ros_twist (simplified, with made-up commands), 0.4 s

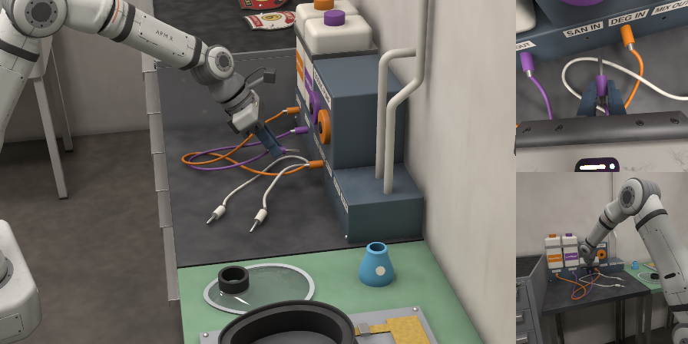R 702 -49 865, 48 -26 -84, -47 -88 1, 14. Base. Camera 9 -1464 1677, 37 80 -48, 90 -44 -4

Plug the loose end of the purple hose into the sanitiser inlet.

twist: {linear: {x: 0.038, y: -0.005, z: -0.025}, angular: {x: -0.02, y: -0.03, z: 0.31}}
gripper: {position: 0.000}
cmd_vel: {linear: {x: 0.000, y: 0.000}, angular: {z: 0.000}}
